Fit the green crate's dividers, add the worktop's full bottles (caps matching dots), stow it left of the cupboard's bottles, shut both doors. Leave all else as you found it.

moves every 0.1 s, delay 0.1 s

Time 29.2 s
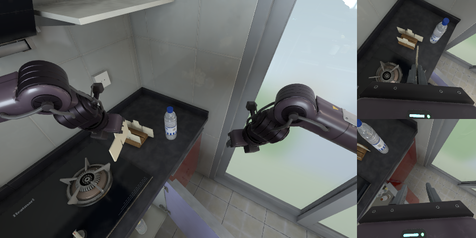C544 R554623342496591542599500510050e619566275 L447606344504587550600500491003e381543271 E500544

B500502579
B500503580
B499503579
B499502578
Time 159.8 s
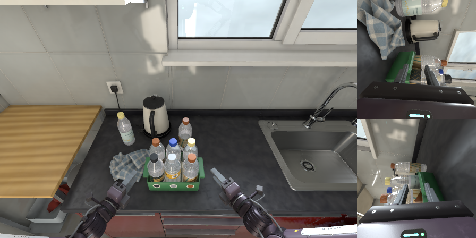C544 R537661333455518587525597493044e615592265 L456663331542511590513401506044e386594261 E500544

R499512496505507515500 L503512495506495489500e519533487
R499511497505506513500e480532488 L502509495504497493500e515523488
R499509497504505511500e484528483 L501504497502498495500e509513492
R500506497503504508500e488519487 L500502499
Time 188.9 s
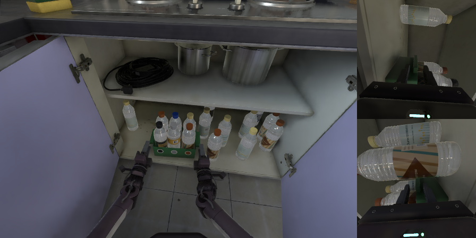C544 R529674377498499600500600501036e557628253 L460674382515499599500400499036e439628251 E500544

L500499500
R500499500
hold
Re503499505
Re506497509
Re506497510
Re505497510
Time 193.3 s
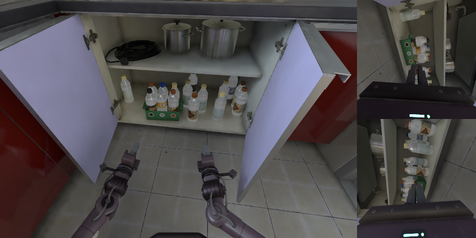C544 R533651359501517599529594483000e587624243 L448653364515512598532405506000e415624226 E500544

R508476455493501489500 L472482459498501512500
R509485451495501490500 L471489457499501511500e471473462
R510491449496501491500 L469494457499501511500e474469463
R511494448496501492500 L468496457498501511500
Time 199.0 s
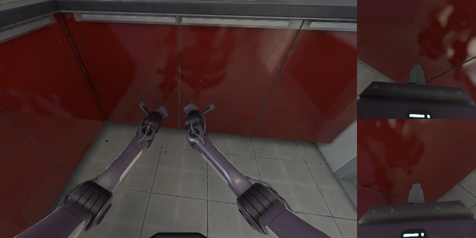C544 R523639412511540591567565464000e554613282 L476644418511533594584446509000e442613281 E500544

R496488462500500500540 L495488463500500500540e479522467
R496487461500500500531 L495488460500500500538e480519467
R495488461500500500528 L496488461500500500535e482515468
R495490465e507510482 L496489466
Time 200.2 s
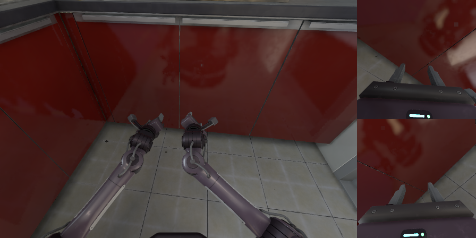C544 R519631385512540591567565463060e563623267 L473636391511533594584446509060e428624259 E500544

hold
hold
hold
hold
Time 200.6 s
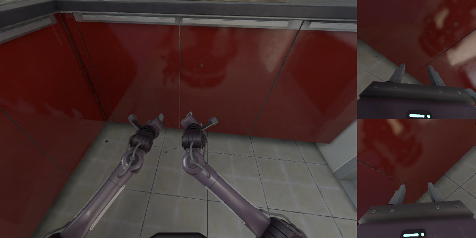C544 R519631385512540591567565463060e563623267 L473636391511533594584446509060e428624259 E500544

done
